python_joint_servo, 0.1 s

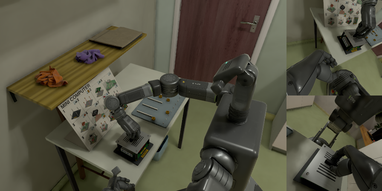R joints 90 -2 -93 51 121 -106 -121, 449 30 105, -2 1 -100, -100 5 2, 8, tips 15 35 124, 23 58 125, 7 58 125, -10 43 56, -22 42 51. L joints 36 87 -50 118 118 -47 22, 332 255 95, -42 -66 -62, -90 23 37, 20, tips 15 -29 124, 21 -64 125, 4 -64 125, -12 -65 122, -27 -67 109. Torso joints 250. Base. Camera 43 653 990, 37 -67 -64, -87 -49 0
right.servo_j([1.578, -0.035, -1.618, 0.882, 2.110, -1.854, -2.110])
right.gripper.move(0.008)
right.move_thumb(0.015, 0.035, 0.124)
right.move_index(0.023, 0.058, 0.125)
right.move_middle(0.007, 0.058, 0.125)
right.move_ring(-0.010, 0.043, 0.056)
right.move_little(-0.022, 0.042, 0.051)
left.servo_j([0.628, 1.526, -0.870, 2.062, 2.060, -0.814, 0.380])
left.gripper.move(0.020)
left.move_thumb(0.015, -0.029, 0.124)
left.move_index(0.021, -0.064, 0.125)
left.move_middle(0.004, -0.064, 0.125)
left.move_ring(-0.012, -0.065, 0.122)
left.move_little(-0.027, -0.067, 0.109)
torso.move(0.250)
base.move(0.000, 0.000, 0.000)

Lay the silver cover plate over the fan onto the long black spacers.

right.servo_j([1.571, -0.038, -1.619, 0.877, 2.105, -1.851, -2.115])
right.gripper.move(0.000)
right.move_thumb(0.015, 0.037, 0.123)
right.move_index(0.023, 0.057, 0.125)
right.move_middle(0.007, 0.057, 0.124)
right.move_ring(-0.010, 0.043, 0.055)
right.move_little(-0.021, 0.042, 0.051)
left.move_index(0.021, -0.064, 0.126)
